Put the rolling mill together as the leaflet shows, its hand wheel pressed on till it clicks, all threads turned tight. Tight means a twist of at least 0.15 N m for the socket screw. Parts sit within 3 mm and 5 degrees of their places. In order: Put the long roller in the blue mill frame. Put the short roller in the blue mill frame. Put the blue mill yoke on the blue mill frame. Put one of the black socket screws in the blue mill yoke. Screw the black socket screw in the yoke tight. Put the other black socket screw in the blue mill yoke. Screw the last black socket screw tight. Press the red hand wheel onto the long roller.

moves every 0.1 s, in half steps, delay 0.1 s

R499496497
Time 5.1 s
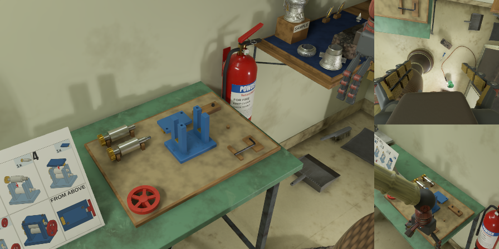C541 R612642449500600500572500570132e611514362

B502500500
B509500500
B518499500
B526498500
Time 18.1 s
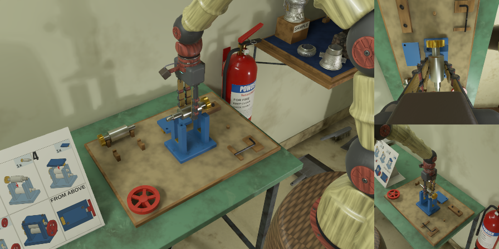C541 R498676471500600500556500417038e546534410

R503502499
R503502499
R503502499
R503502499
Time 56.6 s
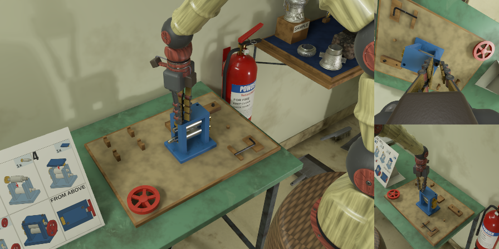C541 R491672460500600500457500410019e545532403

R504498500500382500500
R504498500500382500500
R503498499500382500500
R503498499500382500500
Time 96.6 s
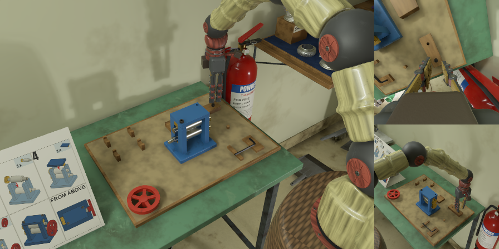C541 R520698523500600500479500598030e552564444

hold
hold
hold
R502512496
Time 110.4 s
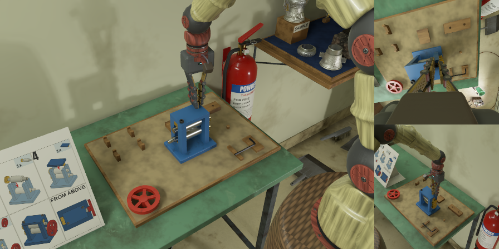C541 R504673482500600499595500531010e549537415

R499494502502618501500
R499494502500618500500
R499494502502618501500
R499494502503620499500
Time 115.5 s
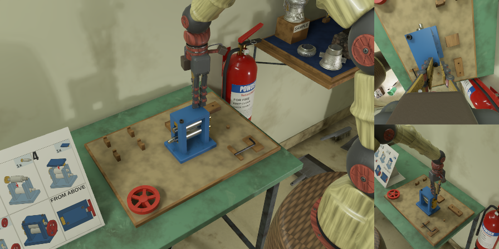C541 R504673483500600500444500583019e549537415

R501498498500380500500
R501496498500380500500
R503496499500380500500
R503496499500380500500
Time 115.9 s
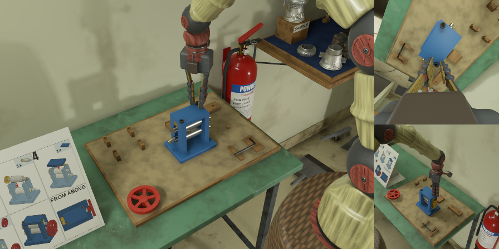C541 R504673483501600500402501520019e549537415

R503498499500402500481
R501498498499450502500
R502496496499486502500
hold
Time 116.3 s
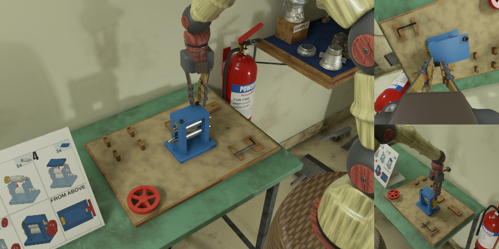C541 R504673483500600500406500465019e549537415

hold
R501498498
hold
hold
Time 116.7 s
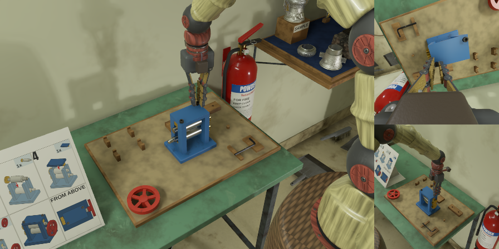C541 R504673482500600500406500465012e549537415

hold
hold
R503498499500522500500
R503498499500570500500
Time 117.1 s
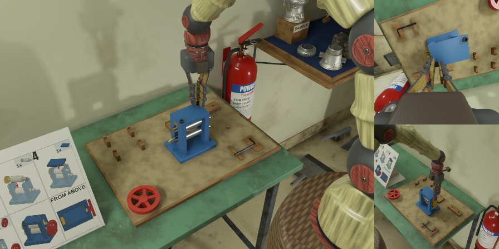C541 R504673482500600500406500467011e549537415

R502498501500606500500
R502498501501618498500
R500498500501620498500
R500498500502620501500
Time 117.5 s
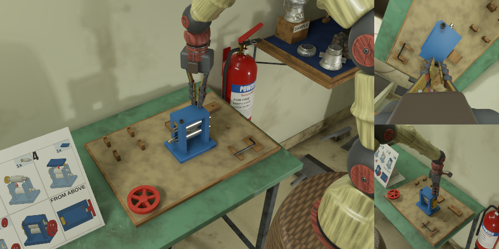C541 R504673482501600500409501541011e549537415

R500498500502620501500
R500498500502620501500
R500496500500620500500
R500496500502620501500
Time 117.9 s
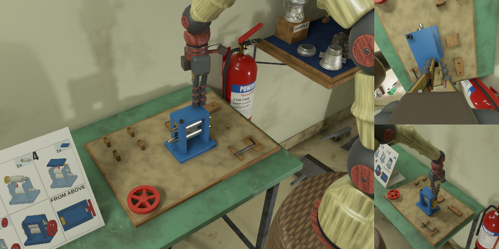C541 R504673482501600500475500597010e549537415

R500496500502620501500
R500496500502620501500
R499496502502622501500
R499496502502622501500
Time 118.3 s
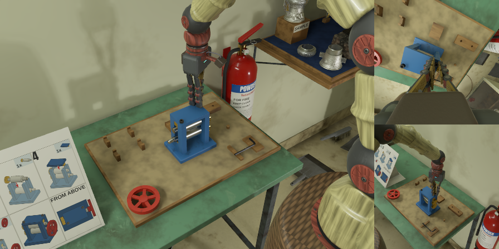C541 R504673482501600500560500580010e549537415

R499496502502620501500
R499496502502620501500
R499496502502620501500
R499496502502620501500
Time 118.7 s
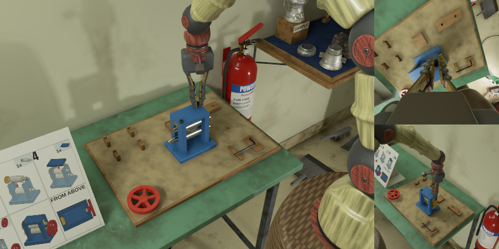C541 R504673482501600499600499503010e549537415

R499496502502620501500
R501496503502620501500
R501496503502620501500
R501496503502620501500
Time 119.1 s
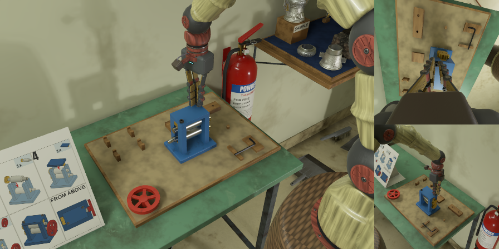C541 R504673482500600499565499424010e549537415

R501496503503622499500
R501496503503622499500
R501496503502620501500
R501496503502620501500
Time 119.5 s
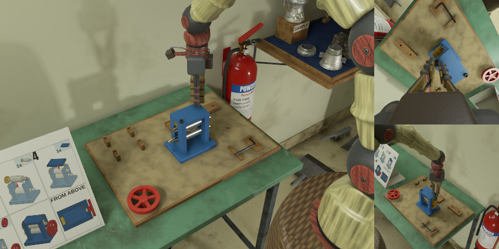C541 R504673482500600499480500402010e549537415

R501496503502598501500
R501496503502550501500
R501496503502514501500
hold
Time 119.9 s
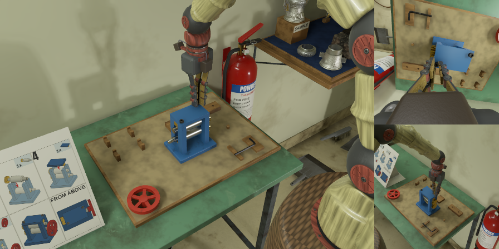C541 R504673482500600500431500427010e549537415

hold
R503498499500500500500
hold
hold
hold
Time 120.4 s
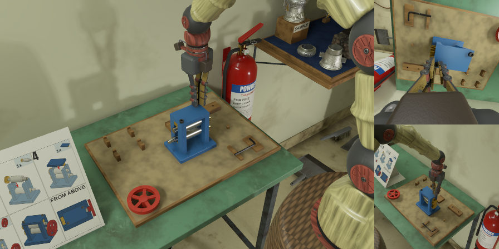C541 R504673482500600500431500428010e549537415

R503496499500500500500
hold
hold
hold
R503496499500500500510
R503496499500500500509
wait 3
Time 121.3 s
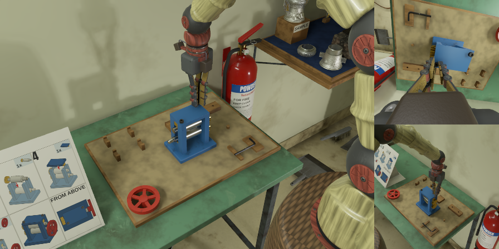C541 R504673482500600500431500428012e549537415

hold
R501498498500492500500
R500496500502450501500
R502496501502408501500
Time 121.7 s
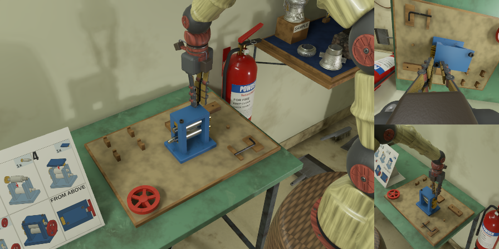C541 R504673482500600499432500426019e549537415

R502496501500388500500
R503498499500382500500
R501496498500380500500
R501496498500380500500
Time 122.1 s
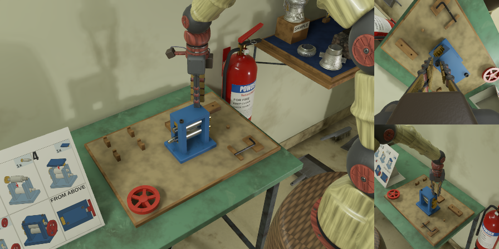C541 R504673483500600500502500400019e549537415

R501496498500380500500
R503498499500380500500
R503498499500378500500
R503496499500378500500
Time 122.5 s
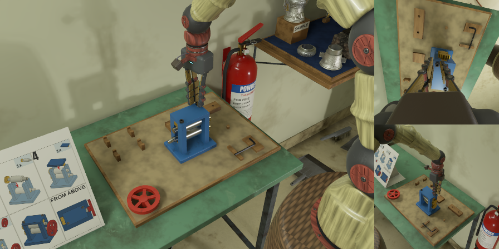C541 R504673483500600500579500439019e549537415

R501496498500380500500
R501496498500380500500
R501498498500380500500
R503496499500380500500
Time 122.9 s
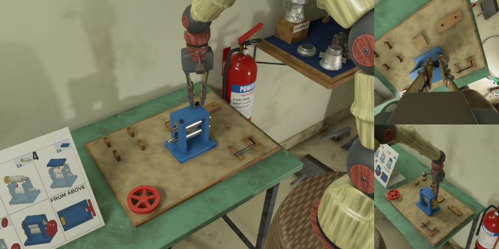C541 R504673483500600500597500525019e549537415

R503496499500380500500
R501496498500380500500
R501498498500380500500
R501498498500380500500
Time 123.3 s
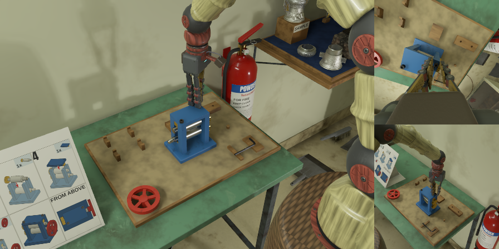C541 R504673483500600500541500591019e549537415

R503496499500380500500
R503496499500380500500
R501496498502380501500
R501498498502380501500
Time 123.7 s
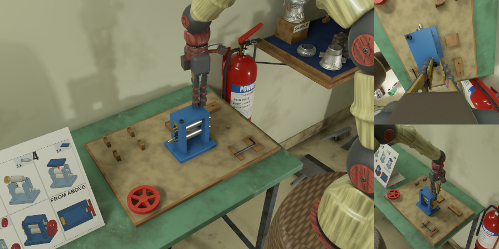C541 R504673483500600500455501589019e549537415

R502496496500380500500
R502496496500380500500
R501496498500380500500
R503498499500384500481
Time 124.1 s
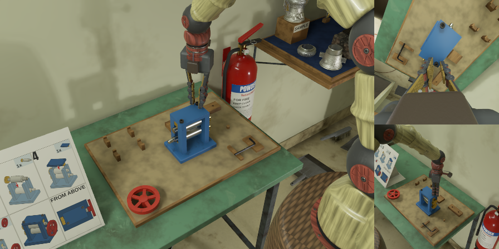C541 R504673482500600500402500521019e549537415

R503498499500424500500
R503498499500470500500
R501496498
hold
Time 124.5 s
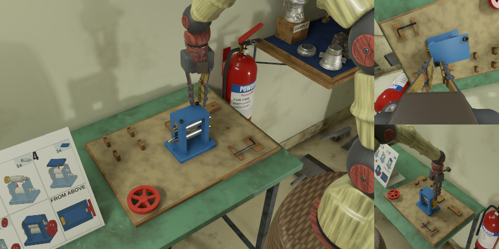C541 R504673483500600500406500465019e549537415

hold
hold
hold
hold
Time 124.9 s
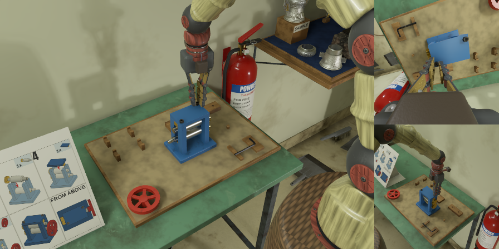C541 R504673483500600500406500465012e549537415

hold
R503496499500506500500
R503496499500546500500
R503496499500592500500
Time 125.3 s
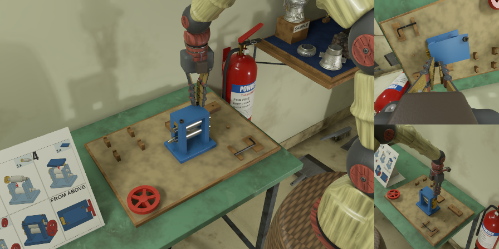C541 R504673483500600500406500466011e549537415

R501496498502614501500
R501496498502620501500
R501496498500620500500
R499496497500620500500
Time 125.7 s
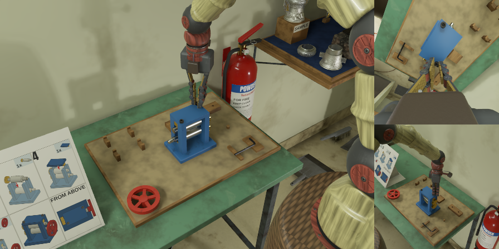C541 R504673483500600500409500541011e549537415

R498496499502620501500
R498496499502620501500
R497496501501620503500
R497496501501620503500
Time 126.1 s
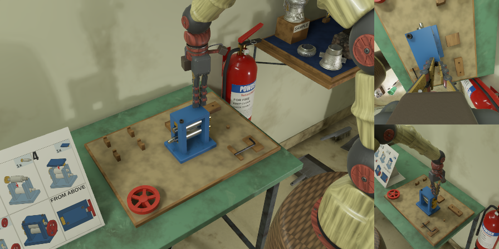C541 R504673482501600500486501599011e549537415

R497496501502620501500
R496496503502622501500
R496496503502622501500
R498496504502620501500
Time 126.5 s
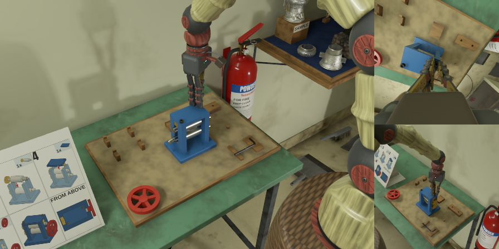C541 R504673482501600499560500580011e549537415

R497496505504620502500
R497496505504620500500
R499496506503620499500
R499496506502620501500
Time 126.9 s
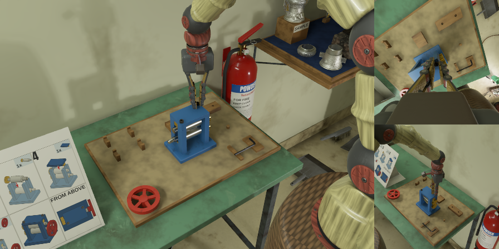C541 R504673482501600499600500503011e549537415

R502494505502620501500
R502494505504620500500
R502494505503622499500
R503494504502622501500
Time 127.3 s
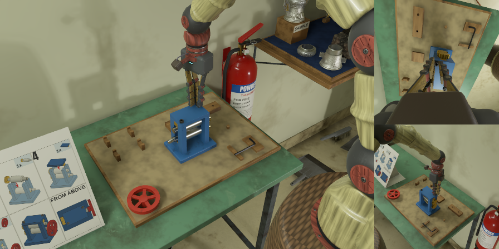C541 R503673482500600499565499424011e549537415

R504494505502620501500
R505494503503620499500
R504494502503620499500
R504494502500614500500
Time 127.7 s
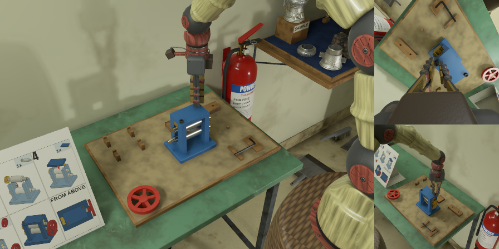C541 R503673482500600499480499402011e549537415

R504494500500576500500
hold
hold
R504494500500500500500
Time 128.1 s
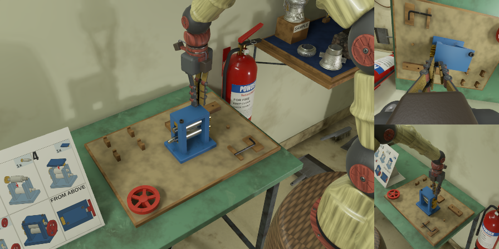C541 R503674482500600500431500427011e549537415

R504494500500500500510
R504494500500500500508
hold
hold
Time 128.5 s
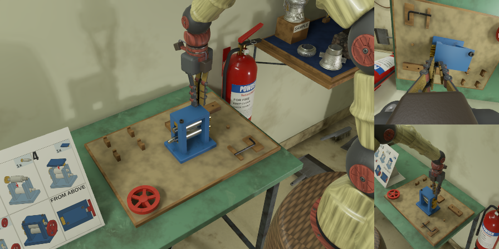C541 R504673482500600500431500428013e549537415

hold
hold
R499498497500494500500
R501498498500454500500
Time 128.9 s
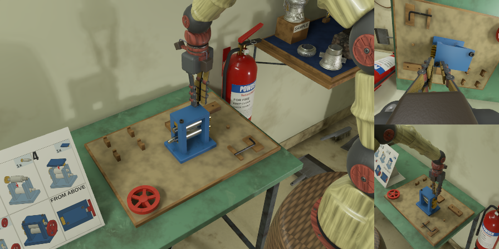C541 R504673483500600500431500427019e550537415

R501498498500408500500
R501496498500386500500
R501496498500380500500
R503496499500380500500
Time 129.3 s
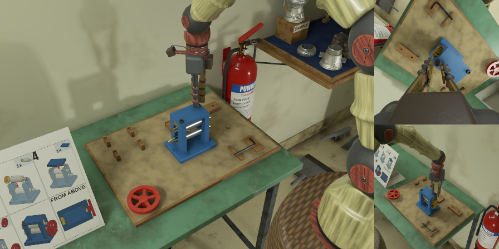C541 R504673483500600500502500400019e549537415

R503498499500380500500
R503498499500380500500
R501496498500380500500
R501496498500380500500
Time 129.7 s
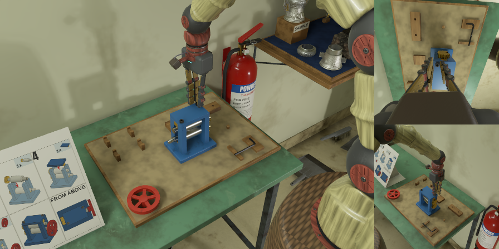C541 R504673483500600500579500439019e549537415

R501496498500380500500
R504498497500380500500
R504496497500380500500
R503496499500380500500
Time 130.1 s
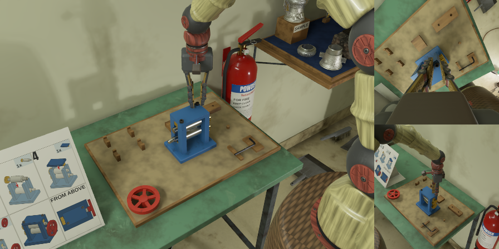C541 R504673482500600500599500513019e549537415

R501496498500380500500
R501498498498380499500
R501498498498378499500
R501498498500378500500
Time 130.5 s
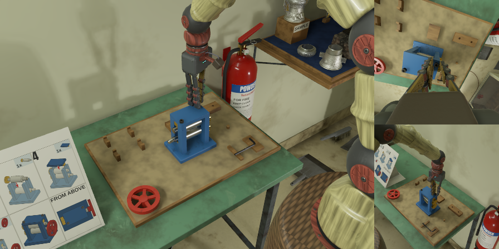C541 R504673482500600500552500586019e549537415

R503496499502380501500
R503496499500380500500
R501496498500380500500
R501498498500380500500
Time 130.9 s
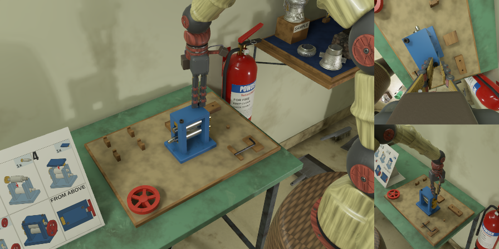C541 R504673483500600500465500594019e549537415

R501496498500380500500
R503496499500380500500
R503496499500380500500
R501498498500380500500
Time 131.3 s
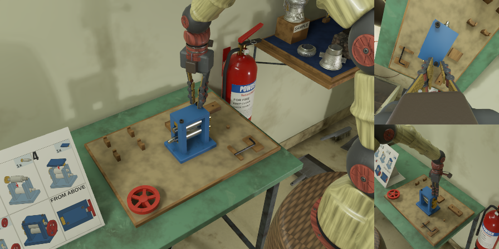C541 R504673483500600500402500521019e549537415

R501498498500386500481
R501496498500424500500
hold
hold
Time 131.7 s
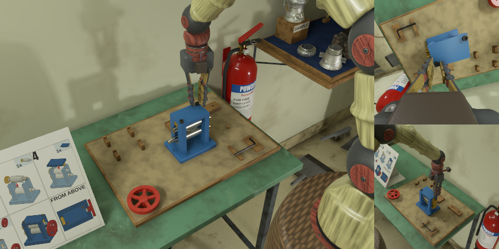C541 R503673483500600500406500466018e549537415

R504498497500500500500
hold
hold
hold
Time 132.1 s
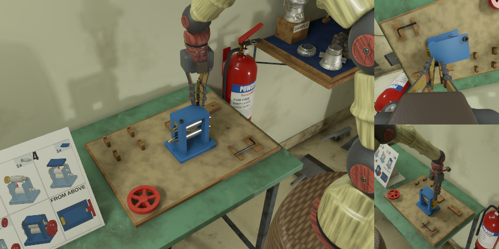C541 R504673483500600500406500465011e549537415

R501498498500506500500
R501498498500544500500
R501498498500590500500
R501498498500612500500
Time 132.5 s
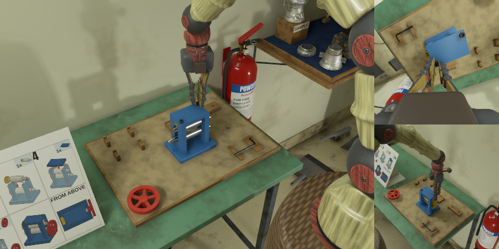C541 R504673483500600500401500487010e549537415

R501498498500616500500
R499498497500618500500
R499498497500620500500
R498498499502618501500
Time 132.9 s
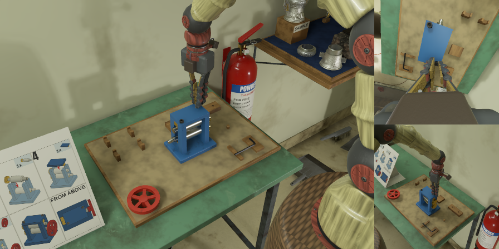C541 R504673483500600500427500568010e549537415

R498498499502618501500
R497498501500618500500
R497498501500618500500
R496498503502618501500
